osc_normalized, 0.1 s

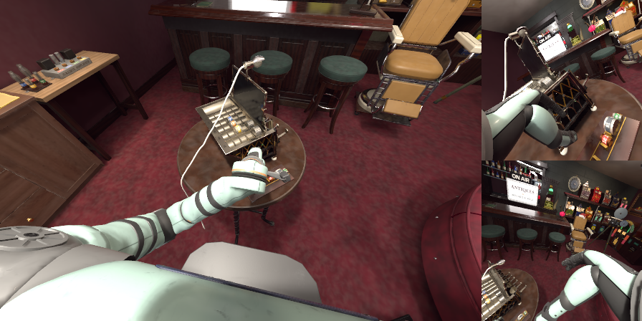R 306 -151 666, 27 40 -87, 82 -57 0, 81, tips 13 -10 103, 18 89 104, 3 90 105. L 403 10 139, 30 -24 -92, -92 -32 -21, 18, tips 12 -18 105, 13 -60 106, 5 -36 62. Base. Head 11 52. Camera 69 13 588, 60 12 -79, 19 -98 0

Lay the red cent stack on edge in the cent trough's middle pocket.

[0.000, 0.000, 0.000, 0.000, 0.000, 0.000, -1.00, 0.000, 0.000, 0.000, 0.000, 0.000, 0.000, 0.000, 0.000, 0.000, -0.003, -0.007, -0.060, -0.071, 0.013, 0.077, 0.55, 0.000, 0.000, 0.000, 0.000, 0.000, 0.000, 0.000, 0.000, 0.000, 0.000, 0.000, 0.000, 0.000, 0.000]
